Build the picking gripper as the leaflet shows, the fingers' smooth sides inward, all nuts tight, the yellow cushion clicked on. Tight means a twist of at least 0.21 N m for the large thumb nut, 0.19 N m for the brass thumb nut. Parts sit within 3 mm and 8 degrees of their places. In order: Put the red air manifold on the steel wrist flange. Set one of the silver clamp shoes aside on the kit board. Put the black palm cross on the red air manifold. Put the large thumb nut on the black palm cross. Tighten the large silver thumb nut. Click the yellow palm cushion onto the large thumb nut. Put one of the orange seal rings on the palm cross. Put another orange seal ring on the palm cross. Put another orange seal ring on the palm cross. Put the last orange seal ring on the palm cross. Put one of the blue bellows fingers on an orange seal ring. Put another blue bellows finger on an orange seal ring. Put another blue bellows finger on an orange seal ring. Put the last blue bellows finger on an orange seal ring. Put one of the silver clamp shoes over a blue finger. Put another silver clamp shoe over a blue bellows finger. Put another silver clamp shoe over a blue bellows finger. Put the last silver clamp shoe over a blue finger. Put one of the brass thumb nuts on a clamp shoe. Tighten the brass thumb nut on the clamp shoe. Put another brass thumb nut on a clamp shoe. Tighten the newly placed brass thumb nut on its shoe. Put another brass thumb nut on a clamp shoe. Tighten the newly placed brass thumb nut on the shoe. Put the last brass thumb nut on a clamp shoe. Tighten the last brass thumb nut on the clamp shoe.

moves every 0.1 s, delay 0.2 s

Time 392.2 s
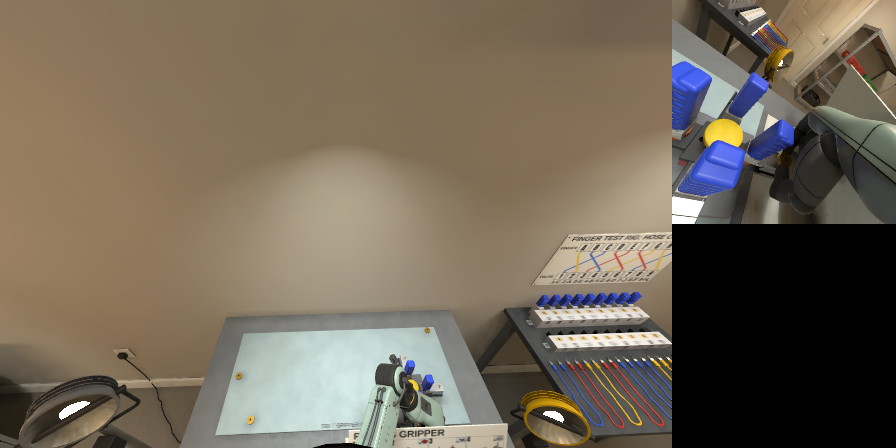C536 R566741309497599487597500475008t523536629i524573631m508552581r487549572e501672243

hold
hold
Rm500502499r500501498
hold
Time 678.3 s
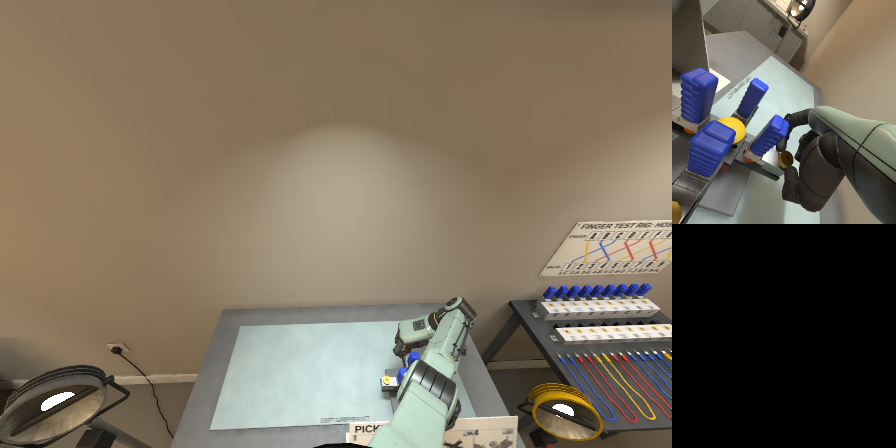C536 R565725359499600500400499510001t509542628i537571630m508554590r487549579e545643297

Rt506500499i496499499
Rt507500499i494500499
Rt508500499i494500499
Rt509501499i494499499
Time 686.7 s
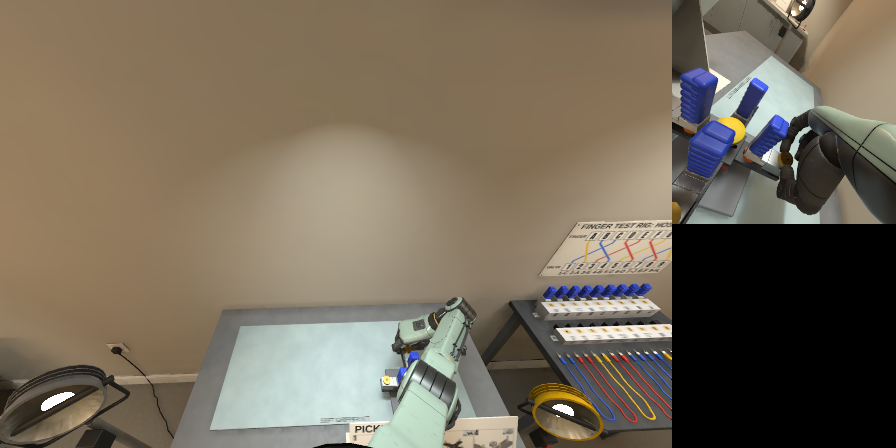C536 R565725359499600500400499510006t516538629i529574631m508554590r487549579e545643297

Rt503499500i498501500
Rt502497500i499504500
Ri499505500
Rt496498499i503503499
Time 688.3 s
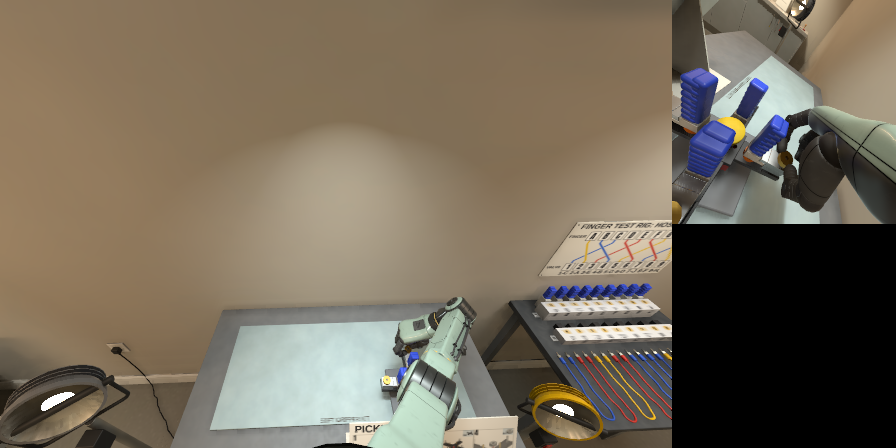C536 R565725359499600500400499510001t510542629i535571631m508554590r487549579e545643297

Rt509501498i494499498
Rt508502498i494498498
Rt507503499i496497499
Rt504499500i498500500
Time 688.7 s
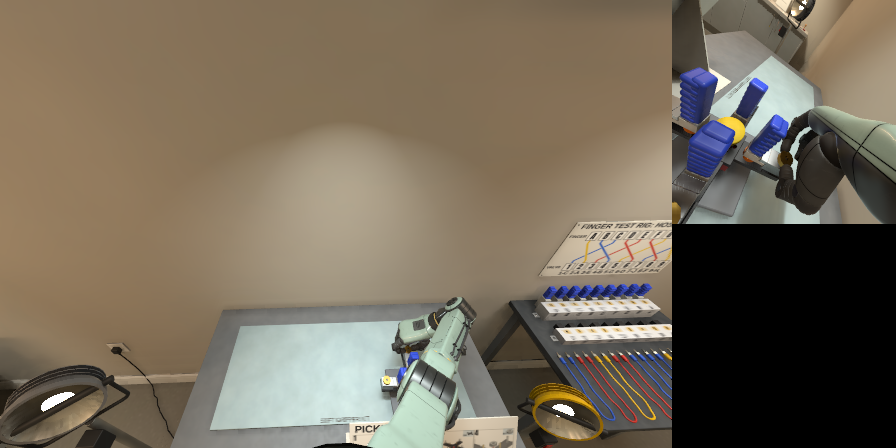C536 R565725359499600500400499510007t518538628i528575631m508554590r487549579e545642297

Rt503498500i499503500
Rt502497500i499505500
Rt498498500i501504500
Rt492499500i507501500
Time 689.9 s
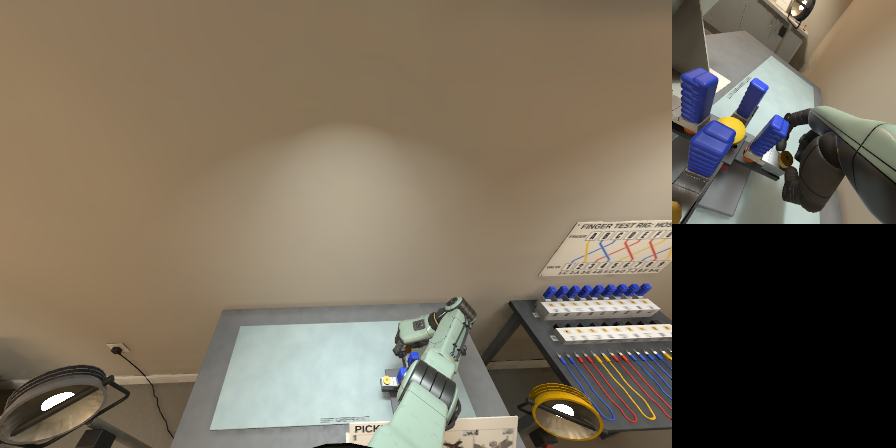C536 R565725359499600500400499510002t509541628i537571630m508554590r487549579e545643297

Rt505501499i496499499
Rt507500499i495500499
Rt508500499i494500499
Rt509501499i494499499
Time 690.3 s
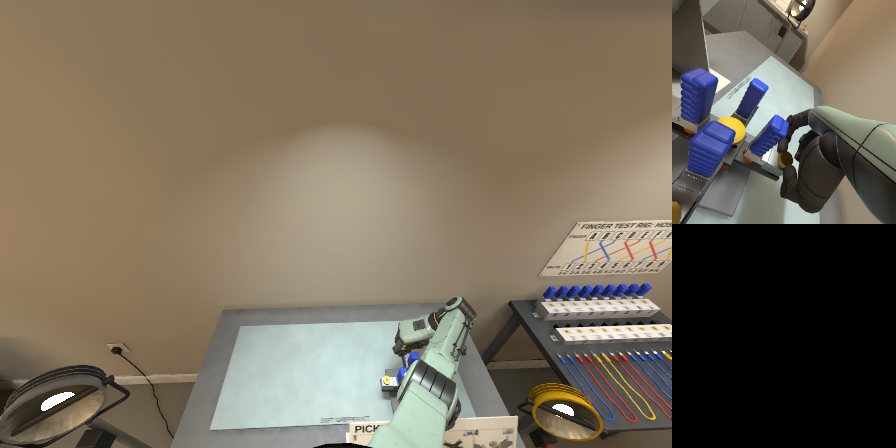C536 R565725359499600500400499510003t512541628i533572631m508554590r487549579e545643297

Rt508502499i494498499
Rt508502498
hold
Rt503498500i498502500
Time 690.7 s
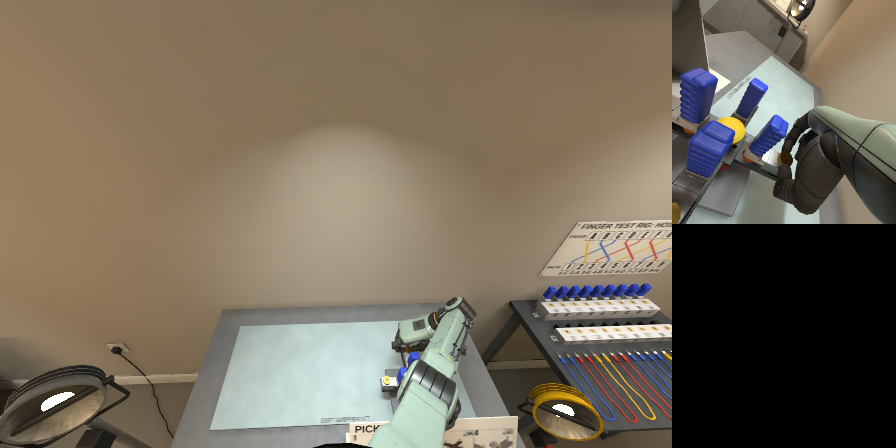C536 R565725359499600500400499510008t520538629i525575631m508554590r487549579e545642297

Rt502497500i499505500
Rt500497500
Rt495498500i504503500
Rt488501500i510499500
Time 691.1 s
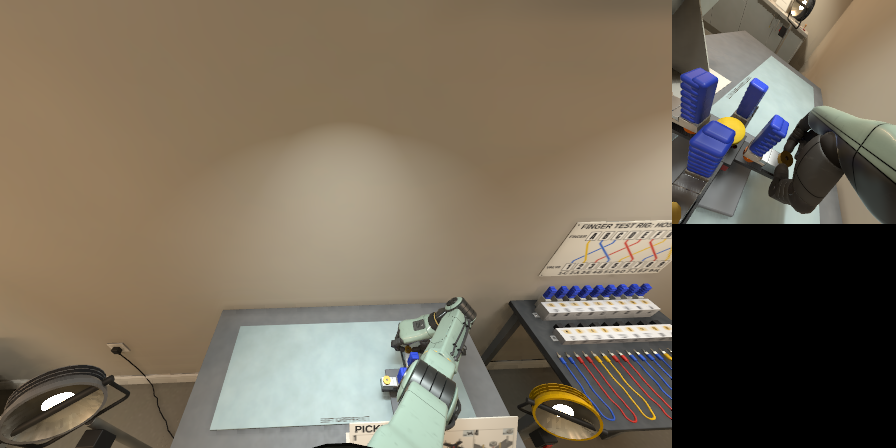C536 R565725359499600500400499510012t524535628i523579631m508554590r487549579e545643297

Rt485503500i514495500
Rt489505500i511494499
Rt495505500i504494499
Rt501506500i498494499
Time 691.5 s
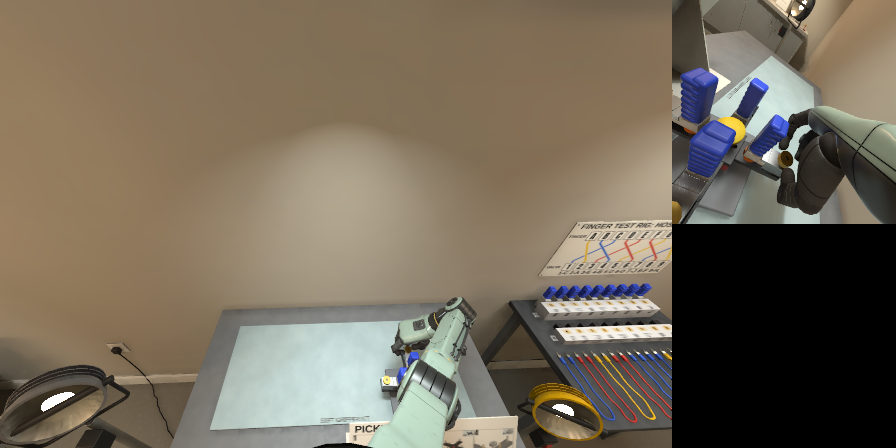C536 R565725359499600500400499510010t510536628i536577631m508554590r487549579e545643297

Rt504507499i496494499
Rt505505499
Rt504502499i498498499
Rt505501499i497499499
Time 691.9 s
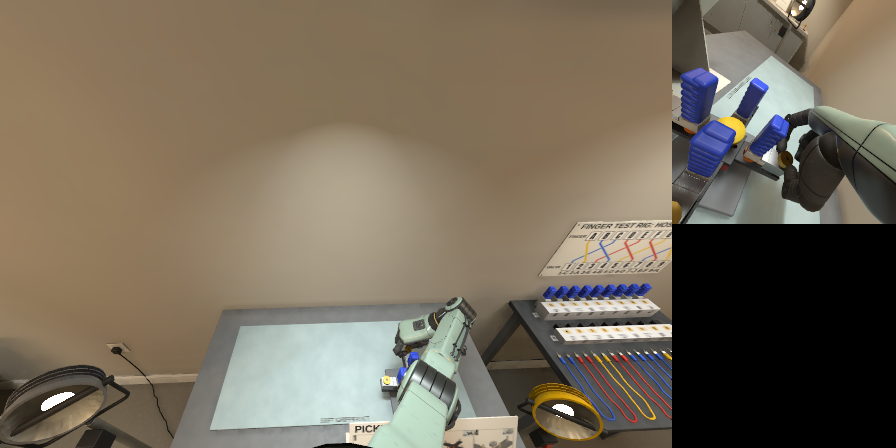C536 R565725359499600500400499510001t510542628i536570630m508554590r487549579e545643297

Rt506500499i496499499
Rt507500499i494500499
Rt508501499i493499499
Rt508501499i493499499
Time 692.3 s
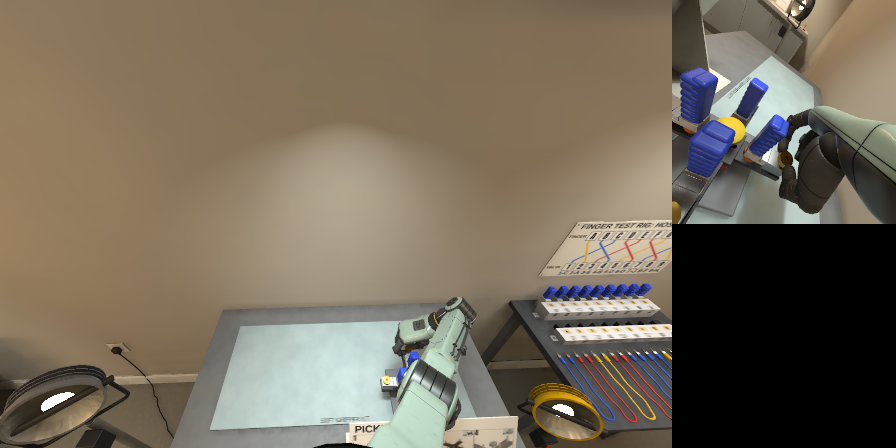C536 R565725359499600500400499510004t513540629i533572630m508554590r487549579e545642297

Rt508502498i495498498
Rt507503498
Rt504499500i498501500
Rt503498500i499504500
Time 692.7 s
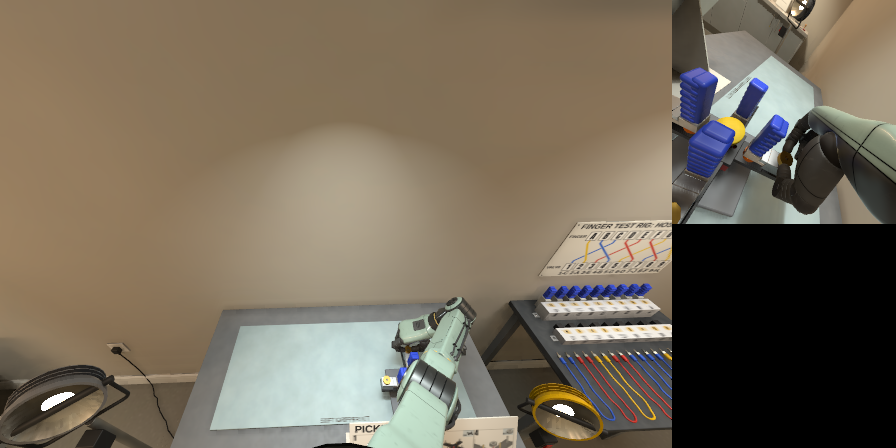C536 R565725359499600500400499510008t521537628i525575630m508554590r487549579e545642297

Rt501497500i499505500
Rt497498500i502503500
Rt490499500i508500500
Rt486502500i513496500
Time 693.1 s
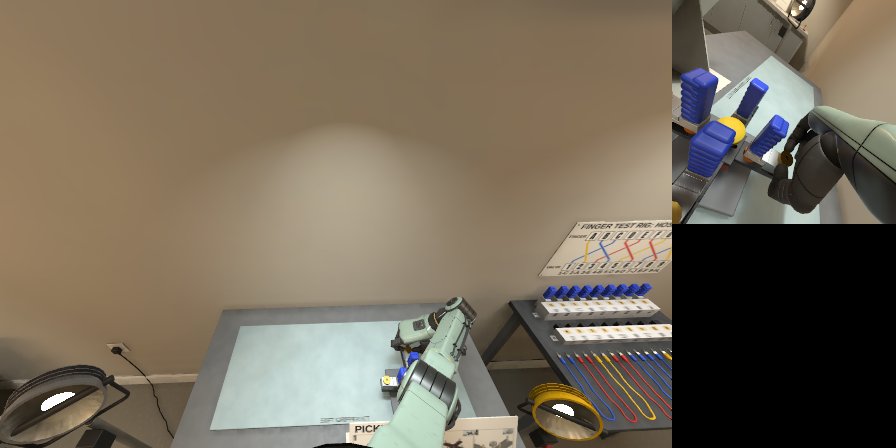C536 R565725359499600500400499510013t524535628i523580630m508554590r487549579e545643297

Rt486504500i513494500
Rt492505500i507494500
Rt499506499i501494499
Rt504507499i497494499
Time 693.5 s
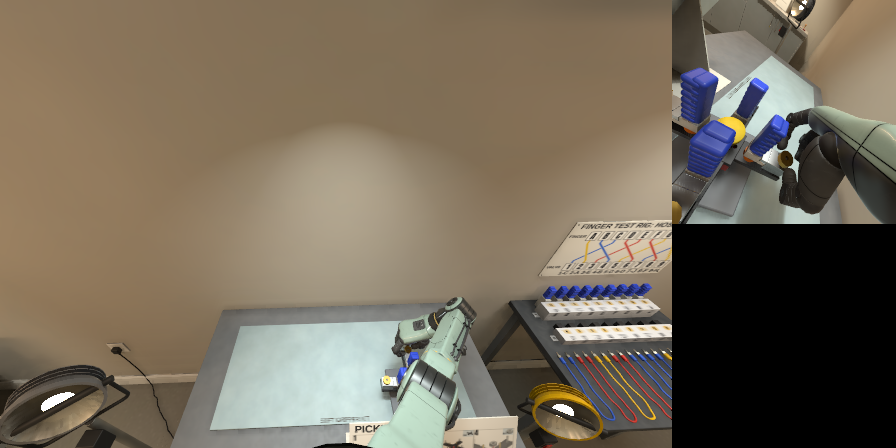C536 R565725359499600500400499510008t508537628i538575631m508554590r487549579e545643297

Rt505506499i496494499
Rt504503500i497497499
Rt504501499i497499499
Rt505500499i495499499
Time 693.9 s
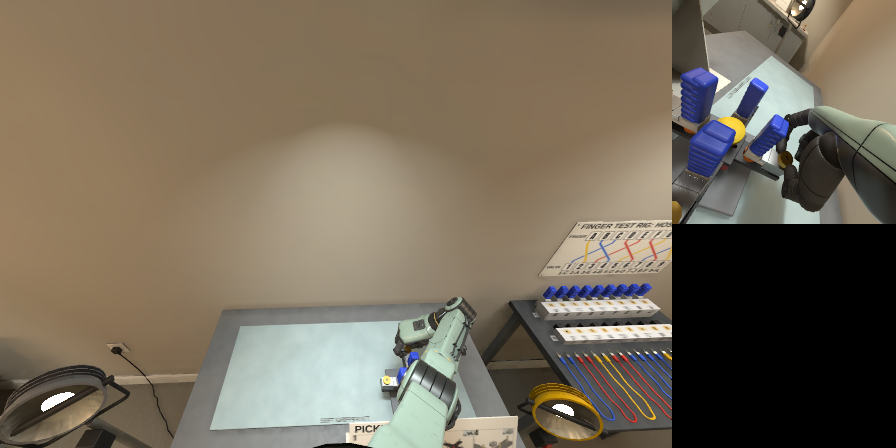C536 R565725359499600500400499510000t510542628i536570630m508554590r487549579e545643297

Rt507500499i495500499
Rt508500499i494500499
Rt509501499i494499499
Rt508502498i494498498
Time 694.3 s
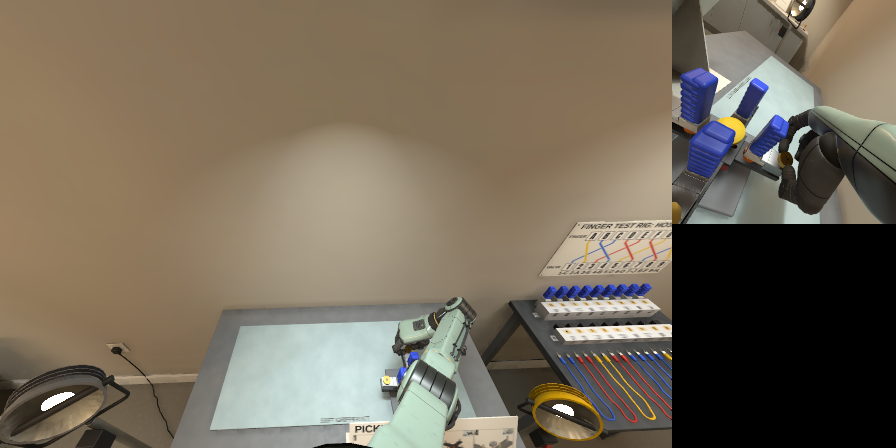C536 R565725359499600500400499510005t514539628i532573631m508554590r487549579e545643297

Rt508503498
hold
Rt503498500i499502500
Rt502497500i499505500
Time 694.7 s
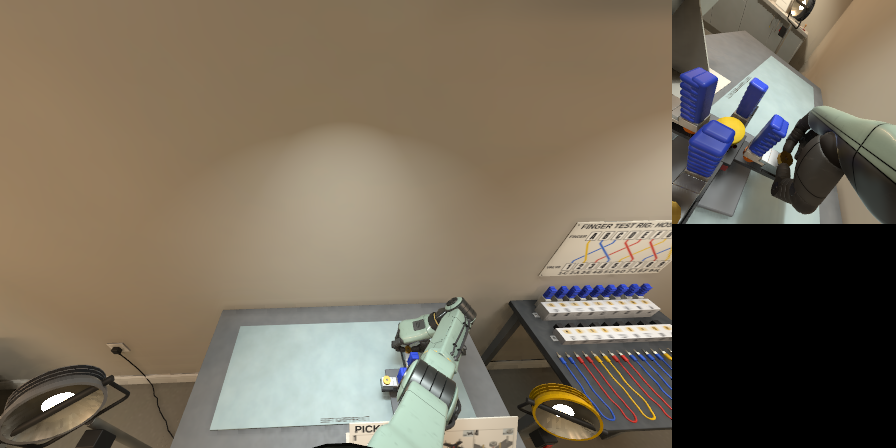C536 R565725359499600500400499510008t523537628i524575631m508554590r487549579e545642297

Rt499497500i500505500
Rt493498500i505502500
Rt487501500i511498500
Rt485504500i514494500
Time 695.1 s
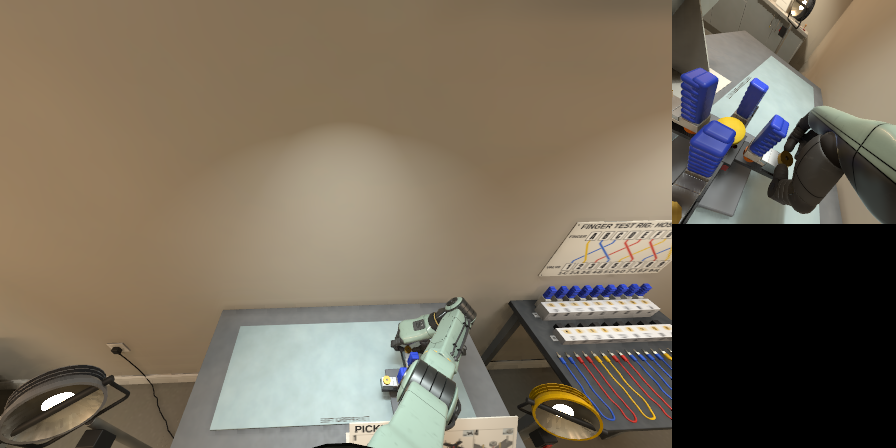C536 R565725359499600500400499510013t524534628i524580631m508554590r487549579e545643297

Rt489505500i509494499
Rt496505500i503494499
Rt502506500i498494499
Rt505506499i496494499
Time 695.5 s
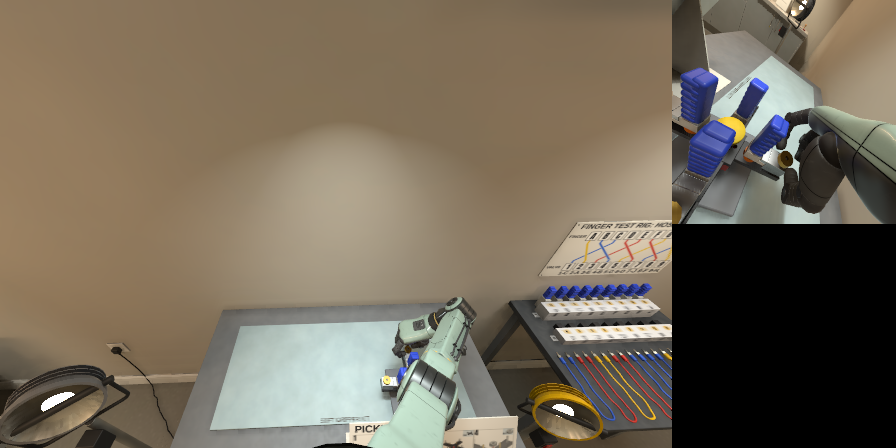C536 R565725359499600500400499510007t507538628i538574630m508554590r487549579e545643297

hold
Rt504502499i497498499
Rt505501499i497499499
Rt506500499i495500499
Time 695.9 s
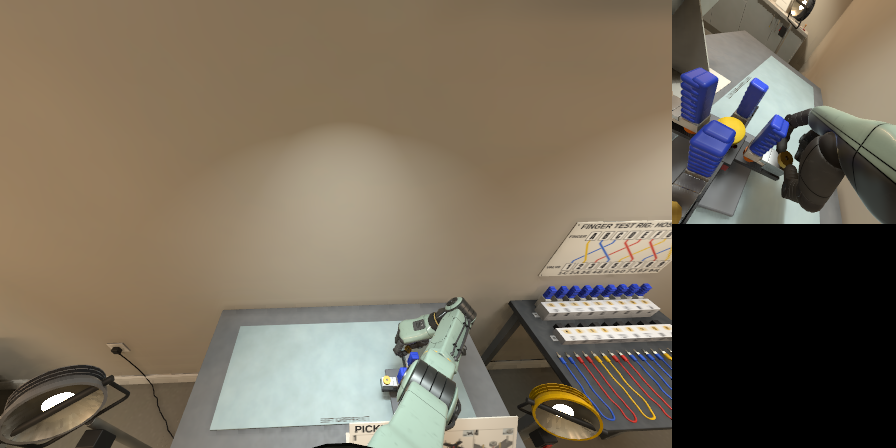C536 R565725359499600500400499510001t510542628i536570630m508554590r487549579e545643297

Rt508500499i494500499
Rt509501499i494499499
Rt509502499i494498499
Rt508502499i495498499
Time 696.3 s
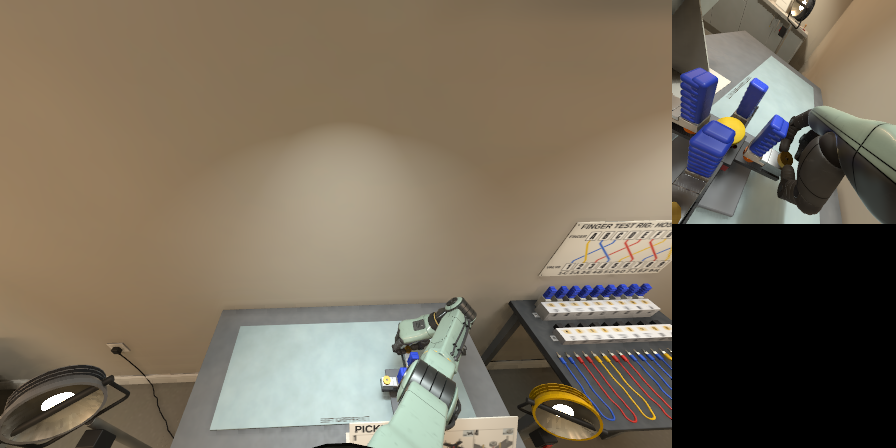C536 R565725359499600500400499510006t515539628i530574631m508554590r487549579e545642297

hold
Rt503499500i498501500
Rt502498500i499504500
Rt501497500i499505500
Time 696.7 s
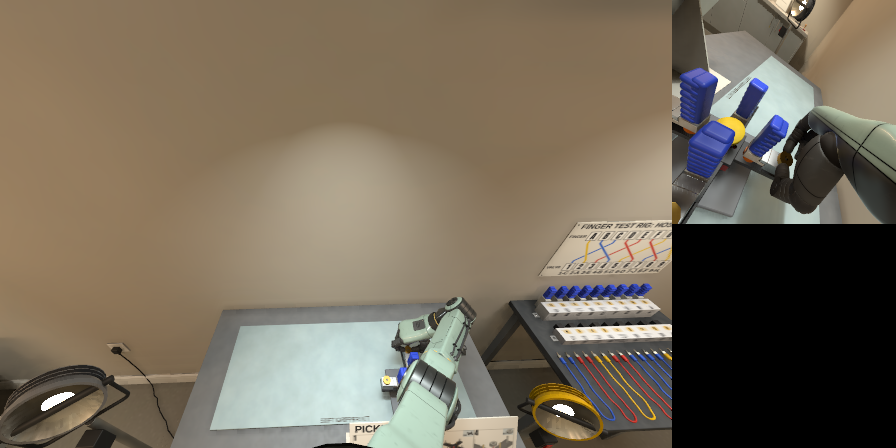C536 R565725359499600500400499510008t523537629i524575631m508554590r487549579e545643297

Rt496498499i503503499
Rt490500500i510500500
Rt485502500i514496500
Rt487504500i512494500
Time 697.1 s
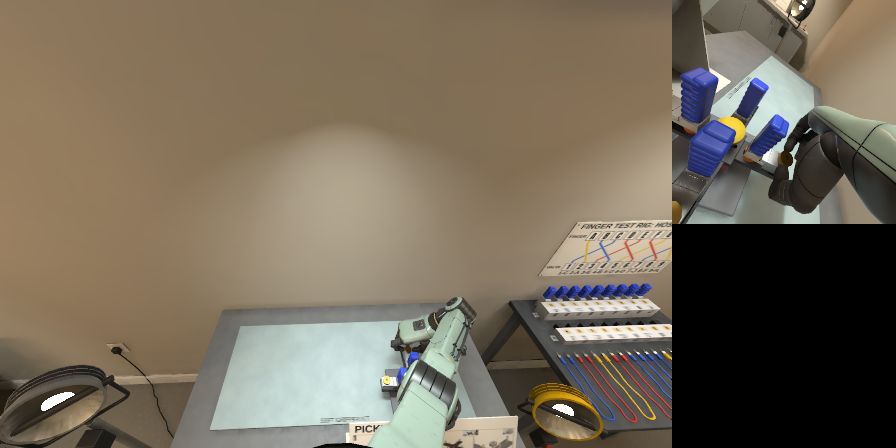C536 R565725359499600500400499510014t521534628i525580630m508554590r487549579e545643297

Rt493505500i505494500
Rt500506499i499494499
Rt504507499i496494499
Rt505505499i496495499
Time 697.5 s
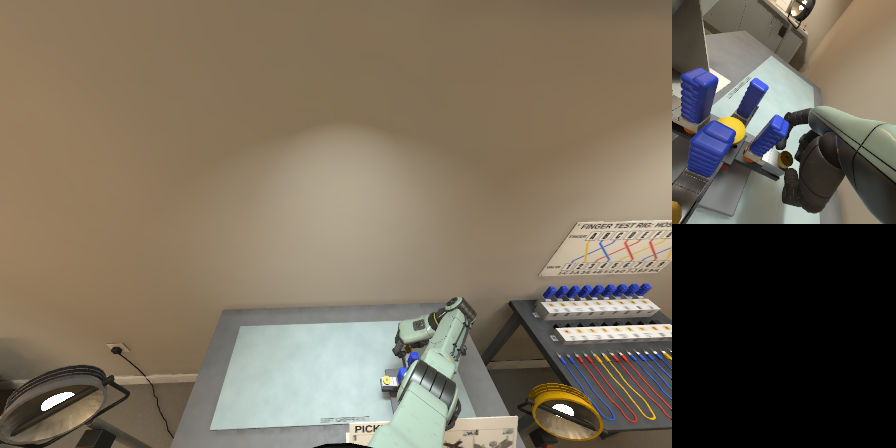C536 R565725359499600500400499510006t507539628i538574631m508554590r487549579e545643297

hold
Rt504501500i497498499
Rt506500499i496499498
Rt508500499i495500499
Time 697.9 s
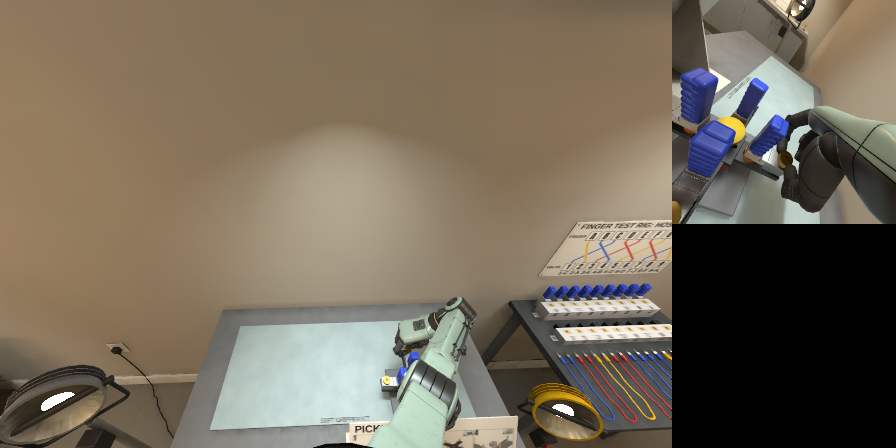C536 R565725359499600500400499510001t510542628i535571631m508554590r487549579e545643297

Rt508500499i494500499
Rt509501499i494499499
Rt508502499i494498499
Rt507503499
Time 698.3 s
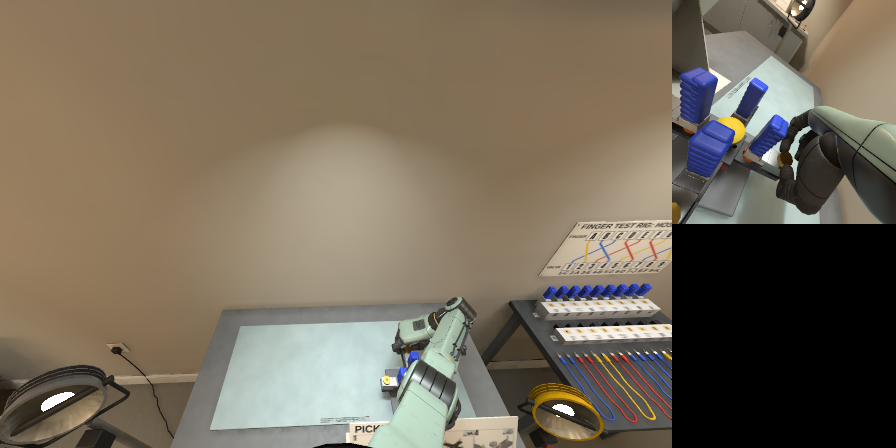C536 R565725359499600500400499510006t517538628i529574631m508554590r487549579e545642297

hold
Rt502501499i499499499
Rt502498499i499503499
Rt501497499i499505499
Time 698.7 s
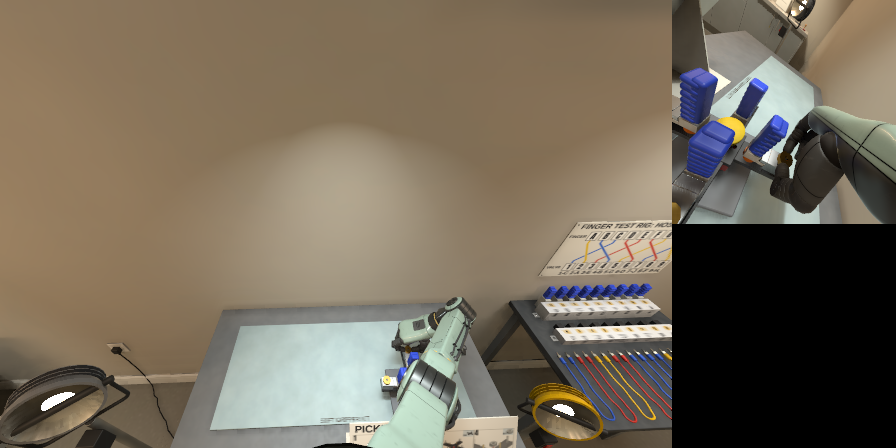C536 R565725359499600500400499510008t523537629i524575631m508554590r487549579e545642297

Rt501497500
Rt500498500i500502500
Rt499499500
Ri501500500
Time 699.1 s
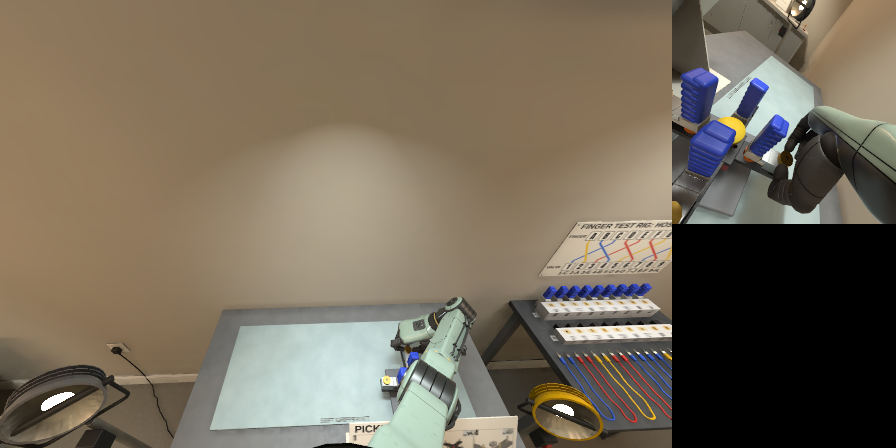C536 R565725359499600500400499510014t524534628i523580630m508554590r487549579e545643297

Rt500500501i499500500
Rt499498501m500499500
Rr500499501
Ri500501500
Rt499499500
R500501500
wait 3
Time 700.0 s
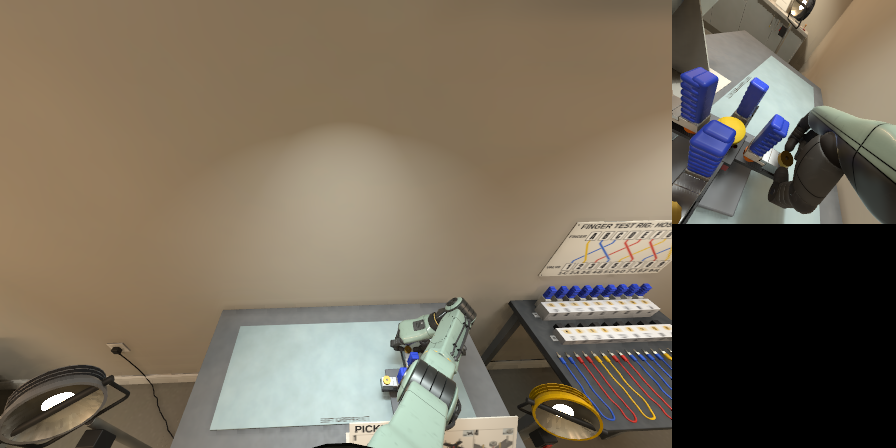C536 R565725359499600500400499510016t522532629i523581630m508553590r487548580e545642297

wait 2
Rt500502500i500498500
Rt500505500i500495500
hold
Ri500495500
Ri500500501
Rt500501500i500501500
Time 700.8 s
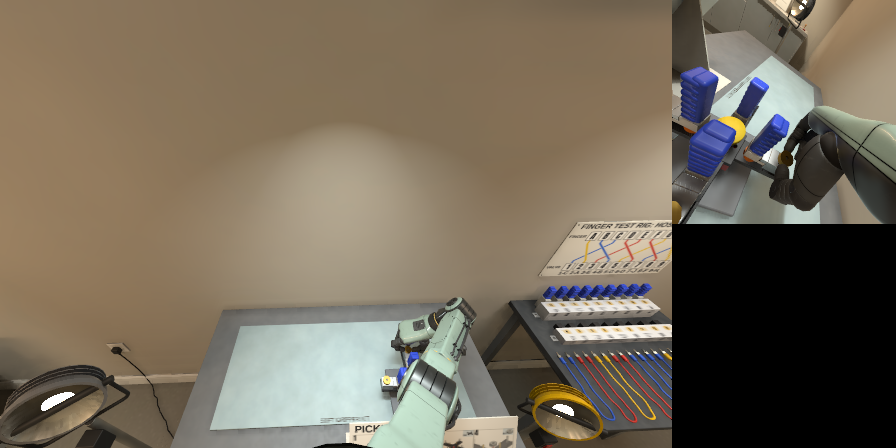C536 R565725359499600500400499510010t522536629i523577630m508553590r487548580e545642297

Rt500499499i500498499m500500499r500500499
Rt500500499i500496499m500500496r500500497
Rr500500496
Ri501496499m500500496r500500496
Rt501502500m500500496r500500497
Rm500500496r500501497
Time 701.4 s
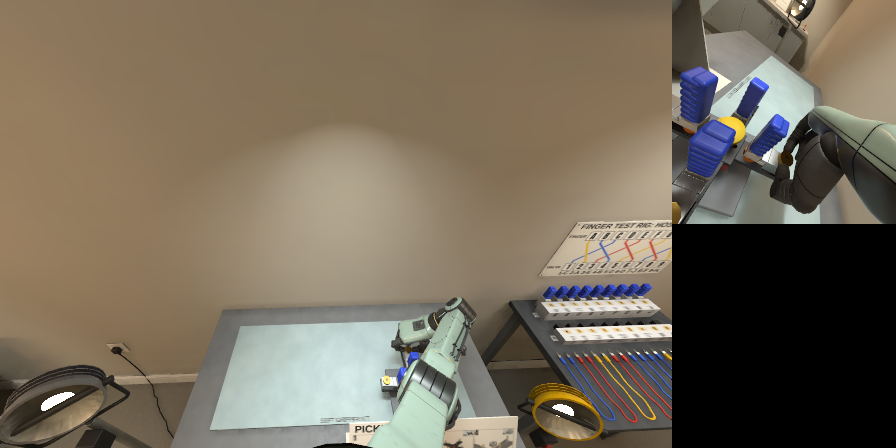C536 R565725359499600500400499510009t522536628i523576631m508553586r487548577e545642297

Rt500502499m500500496r500501497
hold
Ri500496499r500501498
hold
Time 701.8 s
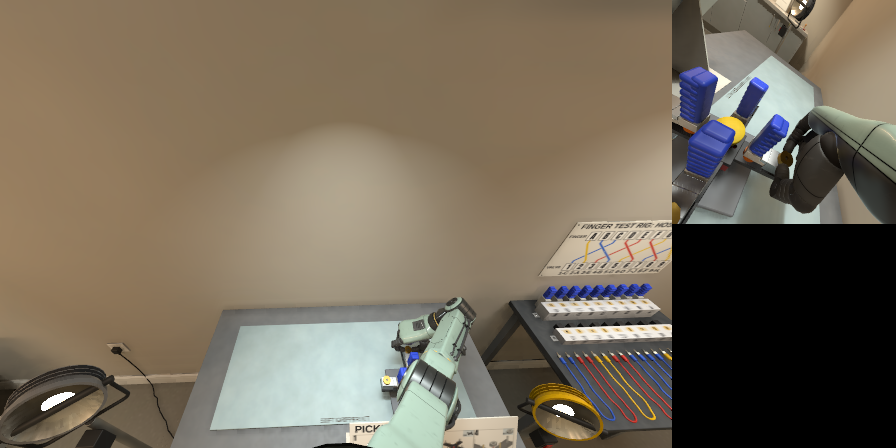C536 R565725359500600500400500510008t523536628i524575631m508553581r487549573e545642297

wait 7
Rt500502499i500498499m500500501r500500501
Rt500499500i500503500m500500503r500500502
Rt500497500i501505500m500500504r500499503
Rt496498500i505503500r500499503
Rt490500500i509500500m500500503r500500503
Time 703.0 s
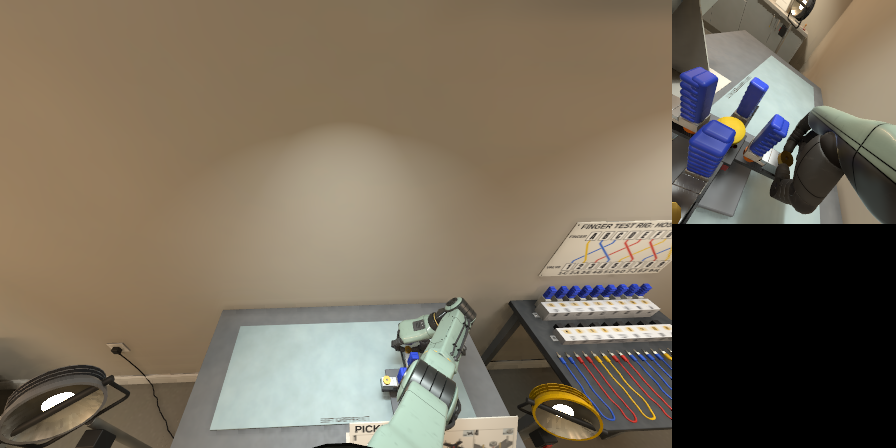C536 R565725359500600500400500510010t522536628i523577631m508553582r487550572e545642297

Rt486503500i512496500
Rt488504500i510494500m500500502r500500502
Rt495505500i505494500m500500502
Rt501506499i499494499r500500502
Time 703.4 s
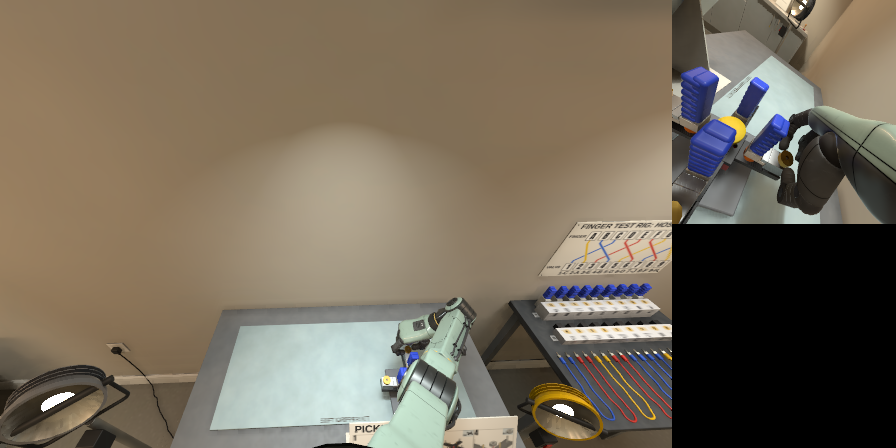C536 R565725359500600500400499510009t510536628i535577631m508553586r487550576e545642297

Rt505506499i496494498
Ri496495499
Rt504502500i497497499m500501501
Rt504501500i496498499
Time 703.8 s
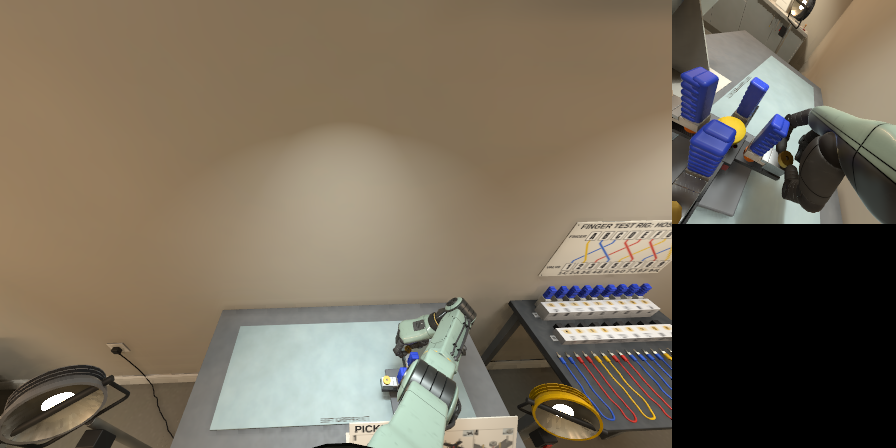C536 R565725359499600500400499510000t510542628i536570630m508553587r487550578e545642297

Rt506501499i496499498
Rt507500499i495499499r500500501
Rt508500499i495499499
Rt507501499i494498499
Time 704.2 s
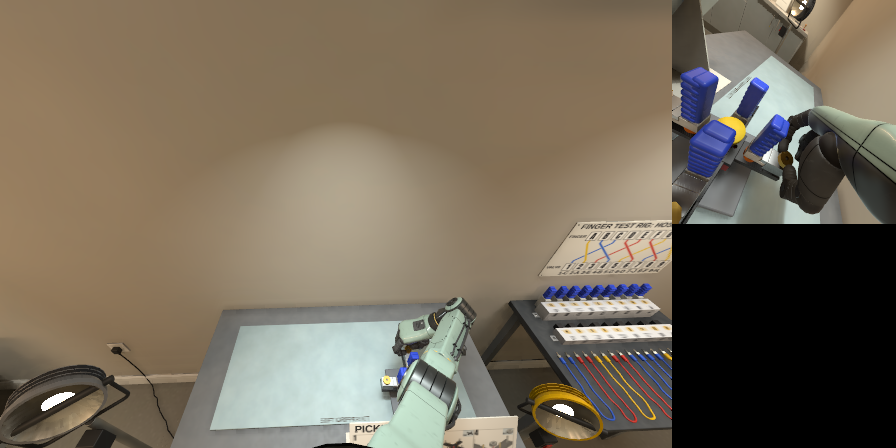C536 R565725359499600500400499510003t512540628i533572631m508553588r487550578e545642297

Rt507502498i495498498
Rt506502498i496497498m500500501
Rt504498500i498500500
Rt502497500i499503500
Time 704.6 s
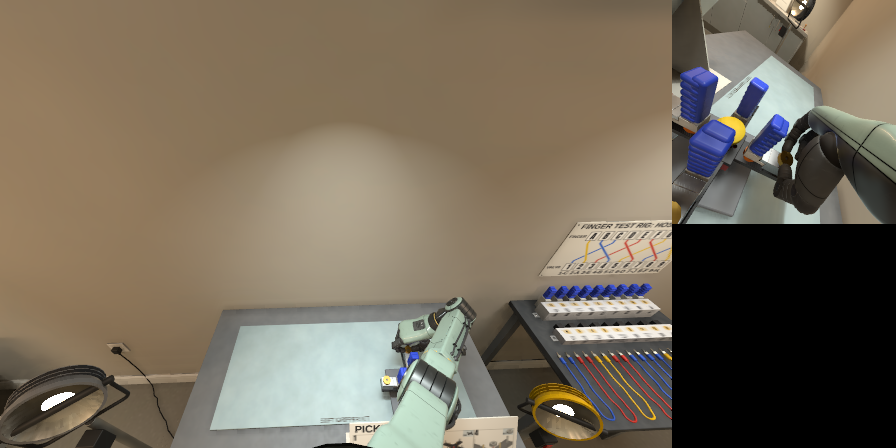C536 R565725359499600500400499510007t520538628i525575631m508553588r487550579e545642297

Rt501497500i500504500
Rt498498500i503503500
Rt492500500i507500500
Rt487502500i511497500
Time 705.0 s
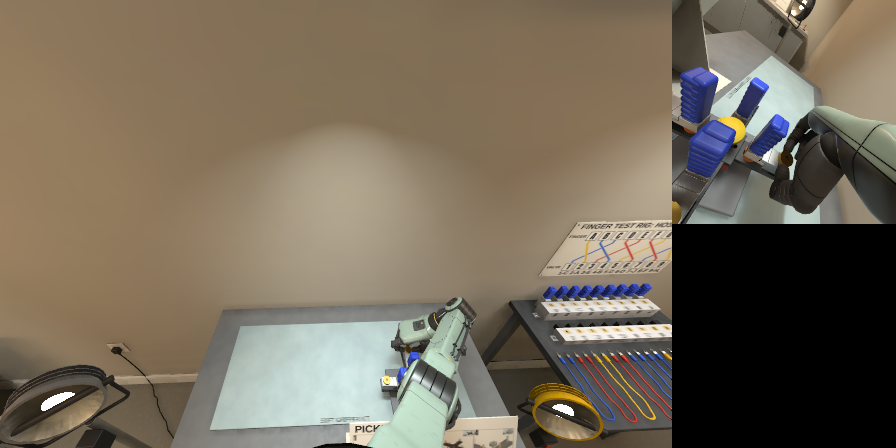C536 R565725359499600500400499510012t522535628i524579631m508553589r487550579e545642297

Rt487504500i511494499
Rt493504500i507494499
Rt499505500i501494499
Rt503506499i497494499
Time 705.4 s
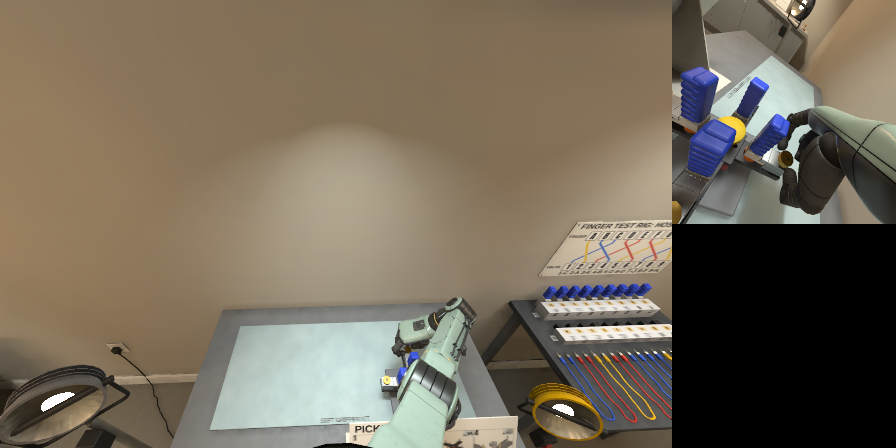C536 R565725359499600500400499510008t508537628i537575631m508553589r487550579e545642297

Rt504506499i496494499
Rt504503499i497497499
Rt504502499i497498499
Rt505501499i496499499
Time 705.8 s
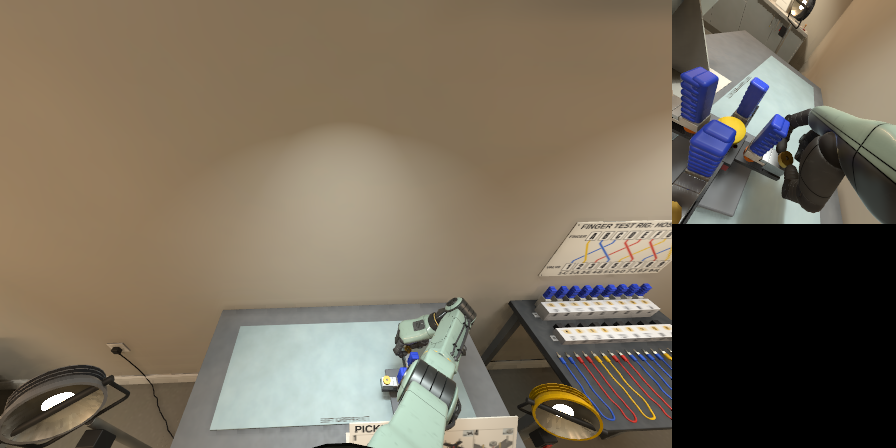C536 R565725359499600500400499510000t510542628i536570631m508553589r487550579e545642297

Rt506500499i495499499
Rt507500499i494499499
Rt508501499i495499498
Rt508502499i495498498
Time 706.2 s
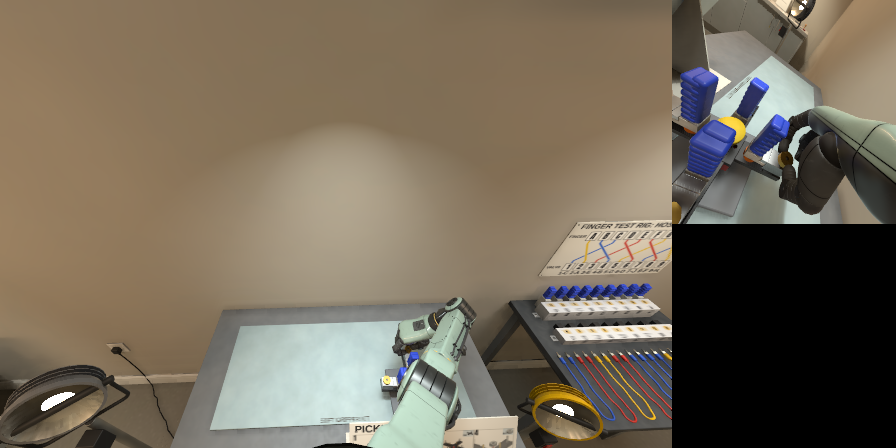C536 R565725359499600500400499510004t513540628i531573631m508553589r487550579e545642297

Rt507502498i496497498
hold
Rt502498500i498501500
Rt501497500i499504500
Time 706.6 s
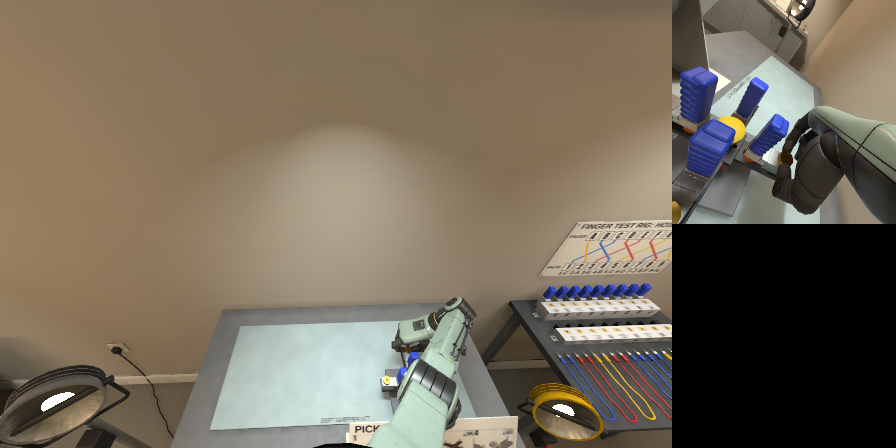C536 R565725359499600500400499510008t521538628i525575631m508553589r487550579e545642297

Rt500497500i501504500
Rt495498500i505502500
Rt489501500i510498500
Rt486503500i512495500
